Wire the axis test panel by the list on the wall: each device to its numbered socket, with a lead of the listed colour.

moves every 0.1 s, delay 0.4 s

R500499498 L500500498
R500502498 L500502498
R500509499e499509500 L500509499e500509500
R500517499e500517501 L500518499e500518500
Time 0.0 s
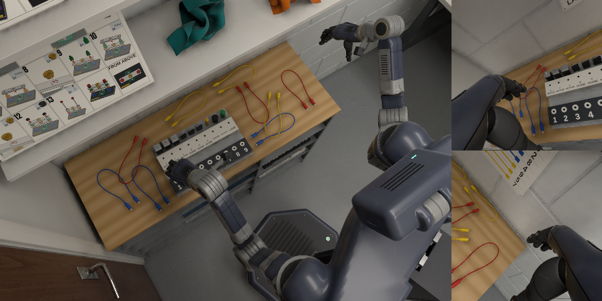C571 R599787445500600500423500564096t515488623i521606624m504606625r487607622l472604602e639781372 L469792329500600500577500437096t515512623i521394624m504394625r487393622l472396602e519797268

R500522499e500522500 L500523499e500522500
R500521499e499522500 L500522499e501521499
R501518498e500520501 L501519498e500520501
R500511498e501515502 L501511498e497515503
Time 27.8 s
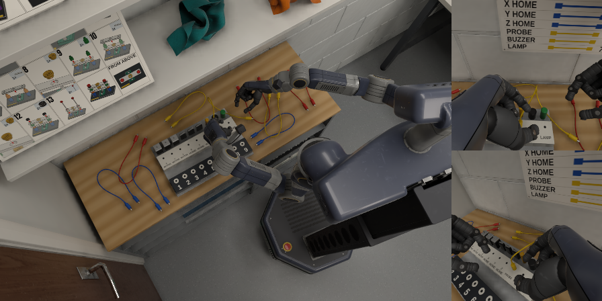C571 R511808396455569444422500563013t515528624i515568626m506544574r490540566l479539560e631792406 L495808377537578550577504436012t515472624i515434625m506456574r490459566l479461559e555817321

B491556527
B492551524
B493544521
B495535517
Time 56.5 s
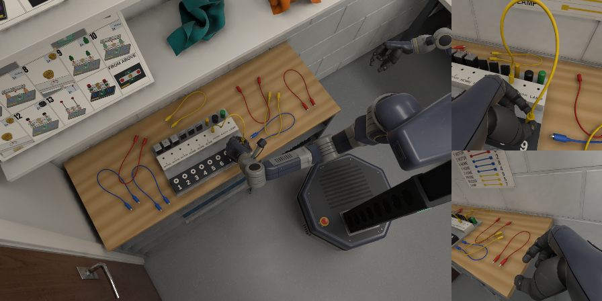C571 R645809442445564446430500571011t515528624i515565626m506543574r490540566l479539560e751803407 L516839376530576558589500454002t515465624i516442625m507455563r490457556l478458551e593814359

hold
hold
hold
hold
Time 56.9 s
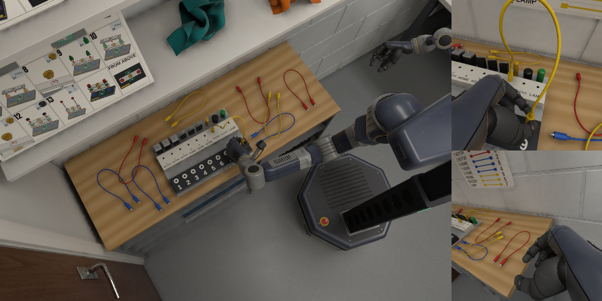C571 R645809442445564446430500571011t515528624i515565626m506543574r490540566l479539560e751803407 L516840376531575558588500453002t515465624i516442625m507455563r490457556l478458551e593814359

L500503500
L500506500
L501506500
L501506499
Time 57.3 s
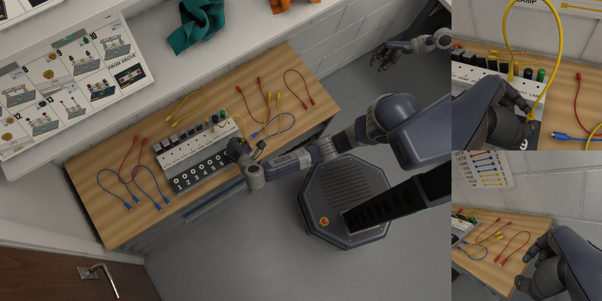C571 R645809442445564446430500571011t515528624i515565626m506543574r490540566l479539560e751803407 L516840376531575558588500453002t516465624i516442625m507455563r490457556l478458551e593814359

L502507499
L502507499
hold
hold
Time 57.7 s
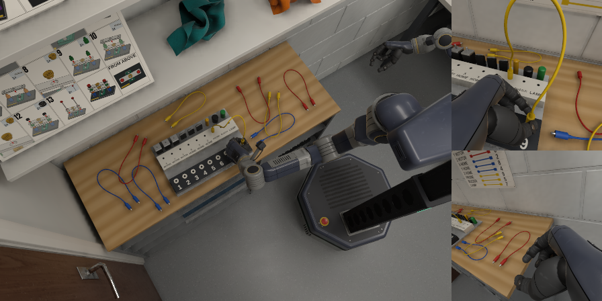C571 R645809442445564446430500571011t515528624i515565626m506543574r490540566l479539560e751803407 L516843376531575558588500453002t516465624i516442625m507455563r490457556l478458551e593814359

hold
L502503500
hold
L502504499t502478491i504523490
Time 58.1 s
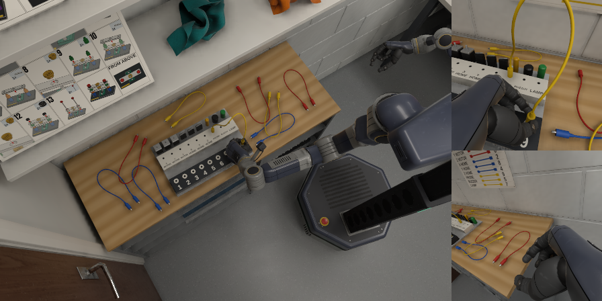C571 R645809442445564446430499571011t515528624i515565626m506543574r490540566l479539560e751803407 L516844376530575559588501453002t516465624i516442625m507455563r490457556l478458551e593814359

L503507499t502477490i504524489
L503510499t502476490
L504513499
L504513499
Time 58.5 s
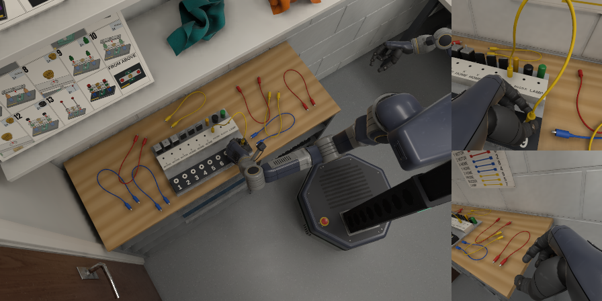C571 R645809442445564446430500571011t515528624i515565626m506543574r490540566l479539560e751803407 L516844377530575559588501453002t517465624i516442625m507455563r490457556l478458551e593814359

Lt499478491
L502504498
L500498498
L499495498
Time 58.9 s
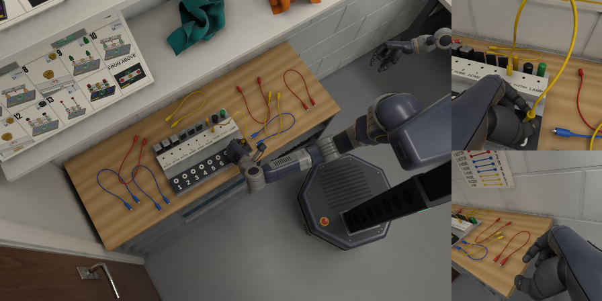C571 R646809442445564446430499571011t515528624i515565626m506543574r490540566l479539560e751803407 L516846377530575559589501453000t518464624i516441625m507455563r490457556l478458551e594814359

L499495499
Lt500480492i504523490
L500496499500500501500t501477491i505525489
hold
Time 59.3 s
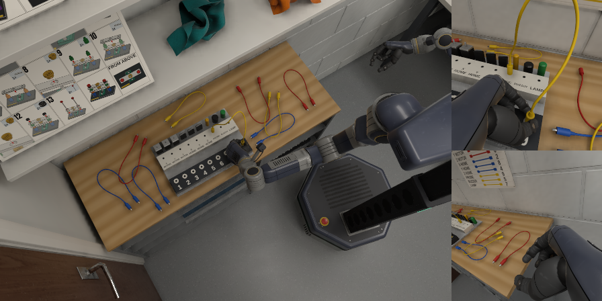C571 R645809442445564446430500571011t515528624i515565626m506543574r490540566l479539560e751803407 L516846376531575558588500453001t517464624i516442625m507455563r490457556l478458551e594814359

hold
hold
hold
Lt501487496i502514495
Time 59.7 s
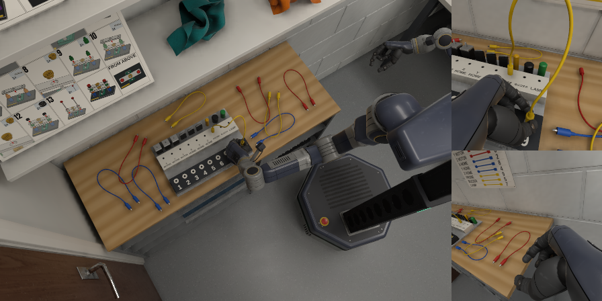C571 R645809442445564446429500571011t515528624i515565626m506543574r490540566l479539560e751803407 L516846376531575558588500453001t515464624i516442625m507455563r490457556l478458551e593814359

Lt500499500i500501500
Lt500501500i500499500
Lt500502500i500497500
Lt500503499i499497499
Li499497500
hold
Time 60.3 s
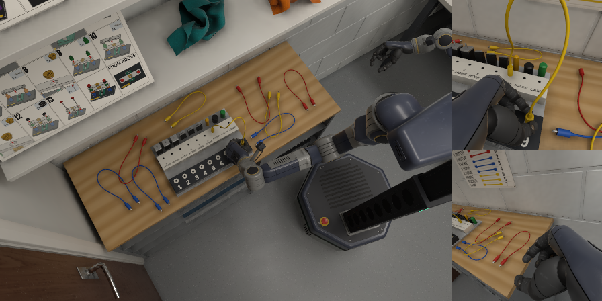C571 R645809442445564446430500571011t515528624i515565626m506543574r490540566l479539560e751803407 L516845376530575558588500453003t515466625i516441626m507455563r490457556l478458551e593814359

Lm500502503r500502503l500502504
L502499499m500501503l500501503
L502497499500500499500t500500501m500501507r500502507l501502506
L501494499r500500504l500501503
